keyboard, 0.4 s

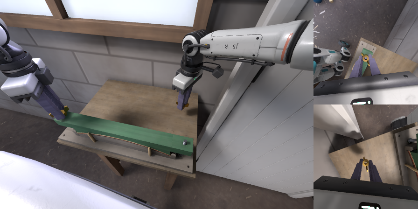R 112 404 363, 0 100 1, -66 1 -75, 23. L -333 338 268, 0 100 0, -32 0 95, 23. Base. Head 18 48. Camera 472, 0 74 67, 100 0 0

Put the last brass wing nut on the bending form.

R> a11 r60 s83 x23 L> x23
